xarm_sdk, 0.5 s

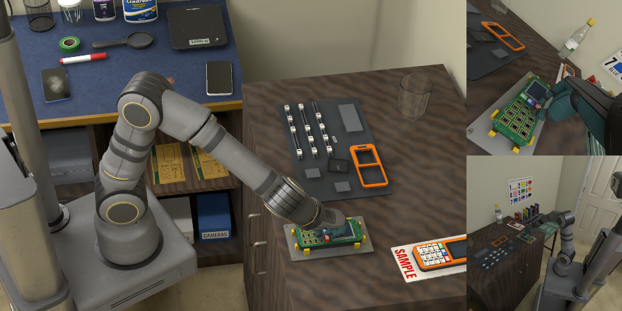R 401 -256 39, 7 16 -98, 91 -41 0, 5, tips 13 27 105, 13 53 106, 6 36 59. Base. Camera -300 -1044 1305, 37 61 -70, 85 -53 -1
arm.set_servo_cartesian([401.2, -255.5, 39.2, -179.8, -10.0, 65.6])
arm.set_gripper_position(54)
arm.move_thumb(12.6, 26.9, 104.9)
arm.move_index(13.3, 52.8, 105.5)
arm.move_middle(5.8, 36.4, 59.3)
base.move(0.0, 0.0, 0.0)

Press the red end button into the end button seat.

arm.set_servo_cartesian([395.6, -253.3, 46.4, -176.8, -10.1, 66.1])
arm.set_gripper_position(57)
arm.move_thumb(12.7, 26.4, 104.9)
arm.move_index(13.2, 52.7, 105.6)
arm.move_middle(5.6, 36.9, 62.6)
base.move(0.2, 0.1, 0.0)
